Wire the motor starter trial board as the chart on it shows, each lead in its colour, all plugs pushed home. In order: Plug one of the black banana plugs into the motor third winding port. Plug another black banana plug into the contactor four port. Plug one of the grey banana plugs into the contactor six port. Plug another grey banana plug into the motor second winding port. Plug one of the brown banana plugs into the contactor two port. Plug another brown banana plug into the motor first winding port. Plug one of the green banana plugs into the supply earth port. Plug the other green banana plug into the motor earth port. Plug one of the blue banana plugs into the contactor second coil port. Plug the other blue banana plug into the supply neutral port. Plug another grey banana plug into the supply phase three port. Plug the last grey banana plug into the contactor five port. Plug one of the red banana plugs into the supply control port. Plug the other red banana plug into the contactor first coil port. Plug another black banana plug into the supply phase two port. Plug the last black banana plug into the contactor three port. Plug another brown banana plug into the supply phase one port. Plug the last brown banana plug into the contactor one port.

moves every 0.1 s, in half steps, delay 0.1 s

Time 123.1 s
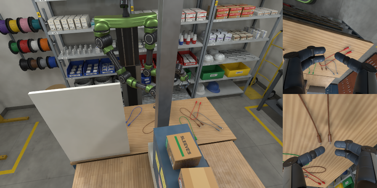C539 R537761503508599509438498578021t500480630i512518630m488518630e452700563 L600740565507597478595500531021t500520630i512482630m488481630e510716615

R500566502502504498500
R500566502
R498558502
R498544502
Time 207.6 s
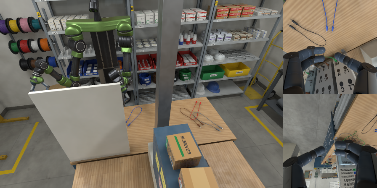C539 R294688487524587456588500548022t500480630i512519630m488518631e326712556 L454711486498598478585490448021t500520630i512481631m488481630e454715573

L500648500510496504500
L500648500510494506500
L498644500510494506500
L498634500508494508500
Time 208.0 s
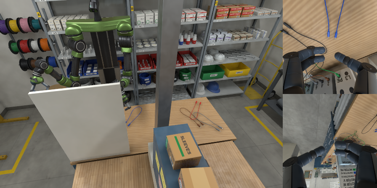C539 R294688487524587456588500548022t500480630i512519630m488518631e326712556 L453739486496599485586496450021t500520630i512481631m488481630e456718581

L500608500506496506500
L500578502504496506500
L502544502
hold
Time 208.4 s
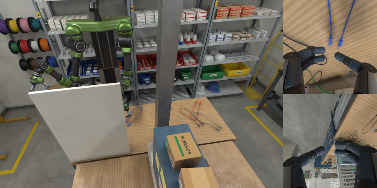C539 R294688487524587456588500548022t500480630i512519630m488518631e326712556 L453758485493599490588501452021t500520630i512481631m488481630e456718583

hold
hold
hold
L502514504500502500500
L502530504
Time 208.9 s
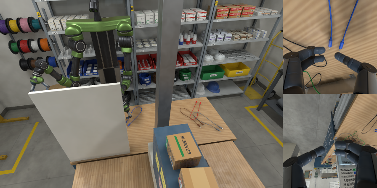C539 R294688487524587456588500548022t500480630i512519630m488518631e326712556 L453761485492599490588502453021t500520630i512481631m488481630e456718584

L504554506500502498500
L504566506500504498500
L504568506
L502558506
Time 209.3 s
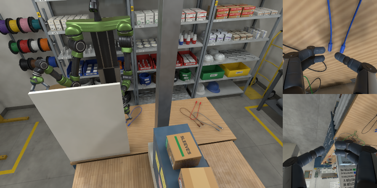C539 R294688487524587456588500548022t500480630i512519630m488518631e326712556 L453768486493599490588501452021t500520630i512481631m488481630e457718585

L502544504
L502534504
L502524502
L502516502
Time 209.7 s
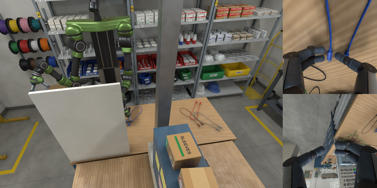C539 R294688487524587456588500548022t500480630i512519630m488518631e326712556 L453777486493599491587501451021t500520630i512481631m488481630e457718585

hold
Lt500501501
hold
L500508504
